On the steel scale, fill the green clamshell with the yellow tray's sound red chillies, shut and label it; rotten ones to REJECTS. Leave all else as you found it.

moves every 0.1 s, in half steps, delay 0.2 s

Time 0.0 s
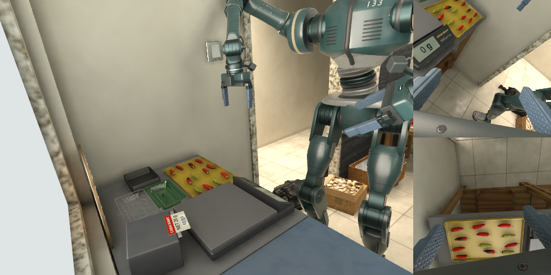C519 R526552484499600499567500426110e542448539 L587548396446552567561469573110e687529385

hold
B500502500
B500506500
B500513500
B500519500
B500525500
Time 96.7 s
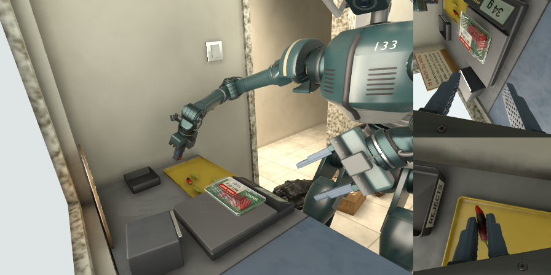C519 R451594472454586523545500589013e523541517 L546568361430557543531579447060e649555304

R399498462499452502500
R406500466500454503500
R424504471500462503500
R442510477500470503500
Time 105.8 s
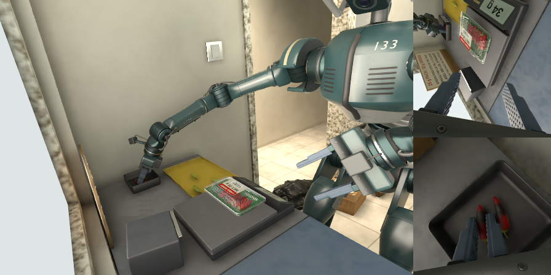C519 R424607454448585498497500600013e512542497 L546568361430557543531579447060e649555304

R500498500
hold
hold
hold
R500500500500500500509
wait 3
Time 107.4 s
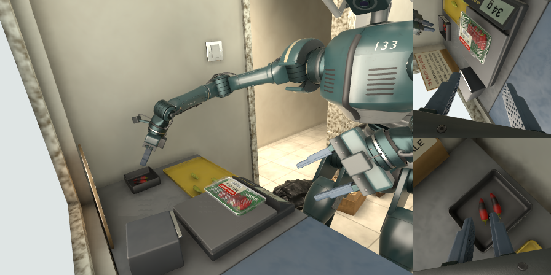C519 R436584455448585498497500600022e515532510 L546568361430557543531579447060e649555304

R541476505
R519490501
hold
hold
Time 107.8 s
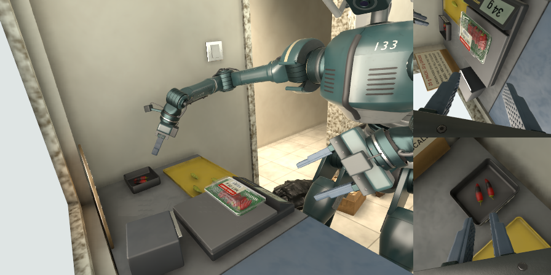C519 R443579456448585498497500600022e519529516 L546568361430557543531579447060e649555304

R500500500
hold
hold
hold
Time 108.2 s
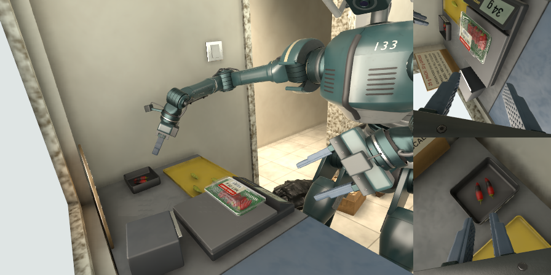C519 R443579456448585498497500600022e519529516 L546568361430557543531579447060e649555304

hold
hold
hold
hold
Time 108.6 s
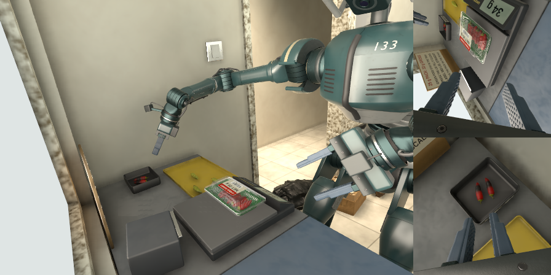C519 R443579456448585498497500600022e519529516 L546568361430557543531579447060e649555304

done
